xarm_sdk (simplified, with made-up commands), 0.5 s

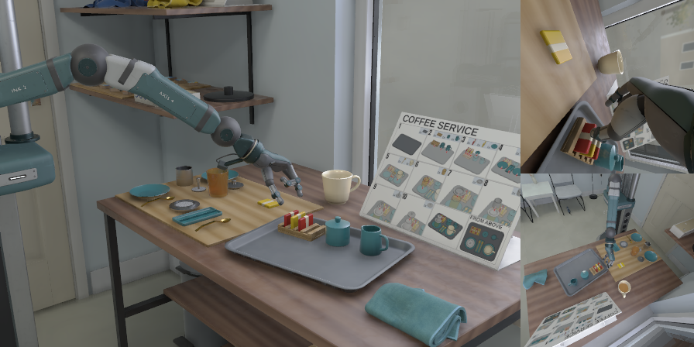R 422 705 78, 53 12 -84, -13 99 6, 34, tips 15 12 125, 15 80 125, 7 43 74. Base. Camera 1595 -168 586, -80 53 -29, 56 83 -2
arm.set_servo_cartesian([422.2, 704.8, 78.3, 175.9, 32.5, -174.7])
arm.set_gripper_position(304)
arm.move_thumb(14.7, 12.4, 124.9)
arm.move_index(14.9, 80.0, 125.5)
arm.move_middle(6.6, 43.5, 73.9)
base.move(0.0, 0.0, 0.0)

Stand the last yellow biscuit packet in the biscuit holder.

arm.set_servo_cartesian([330.6, 722.6, 75.4, 177.5, 13.5, -184.8])
arm.set_gripper_position(283)
arm.move_thumb(14.8, 14.0, 123.7)
arm.move_index(15.1, 79.1, 125.3)
arm.move_middle(6.6, 43.5, 74.6)
